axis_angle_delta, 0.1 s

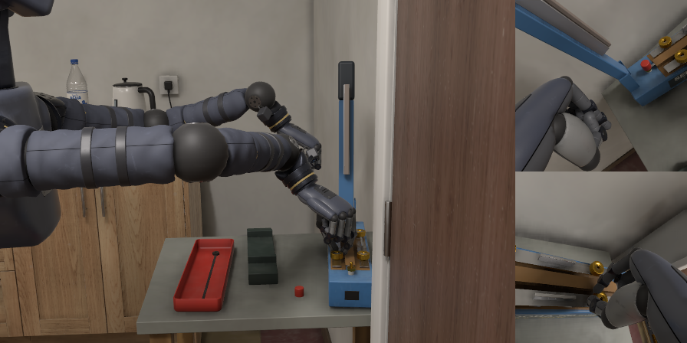R 674 -54 80, 5 -4 -100, 77 -63 6, 0, tips 20 39 122, 19 59 125, 6 45 63, -10 42 56, -22 41 51. L 671 241 150, 0 0 -100, -97 24 0, 0, tips 21 -44 80, 18 -47 124, 6 -43 74, -10 -40 66, -23 -38 59. Base. Camera 373 -1163 525, 13 96 -24, 99 -14 -2

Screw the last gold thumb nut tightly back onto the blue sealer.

right position: -0.4 -0.5 0.1; rotation: -0.55 0.80 -0.24 0.5; thumb: -0.1 0.2 -0.1; index: -0.1 -0.3 -0.1; middle: 0.0 0.0 0.0; ring: 0.0 0.0 0.0; little: 0.0 0.1 0.0
left position: -0.2 -0.1 0.1; rotation: 0.58 -0.82 0.04 0.1; thumb: 0.0 0.0 0.0; index: 0.0 0.0 0.0; middle: 0.0 0.0 0.0; ring: 0.1 0.0 0.0; little: 0.0 0.0 0.0
base: 0.0 0.0 0.0
